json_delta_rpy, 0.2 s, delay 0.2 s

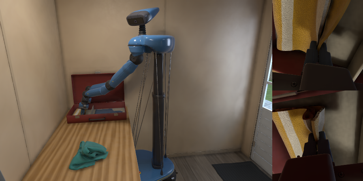R 684 -185 62, 27 4 -96, -95 -14 -27, 7. L 656 5 61, 27 4 -96, -95 -14 -27, 6. Base. Camera 34 1678 785, 4 -96 -27, -100 -3 -2

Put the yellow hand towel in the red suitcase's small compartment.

{"right": {"position": {"x": -4.8, "y": -1.1, "z": -2.9}, "rotation": {"roll": -0.2, "pitch": 0.9, "yaw": 0.0}, "grip": 0.00}, "left": {"position": {"x": -4.1, "y": -0.6, "z": -2.6}, "rotation": {"roll": -0.5, "pitch": 0.2, "yaw": 0.0}, "grip": 0.00}}
